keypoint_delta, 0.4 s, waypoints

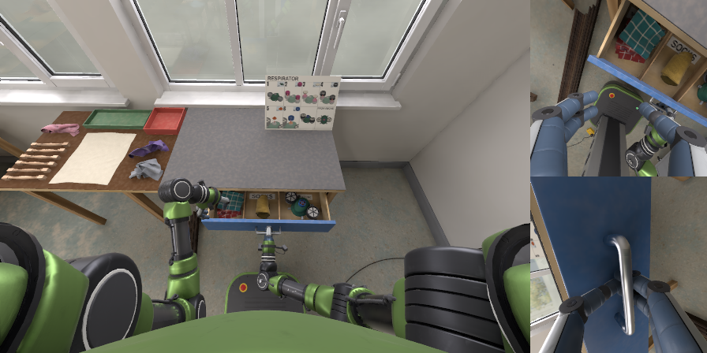R 18 932 286, 2 53 85, -1 85 -53, 0, tips 0 -4 142, 12 3 147, -12 4 145. L -201 719 297, 0 100 1, 92 0 40, 56, tips 0 37 145, 12 -36 147, -12 -36 146. Base. Head 0 57. Camera 1601, 0 84 54, 100 0 0

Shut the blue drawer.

R501503540500495502500496503t500514492i500484491m500486493 L500500500496500499504500502t500501500i500500500m500500500 B500500500
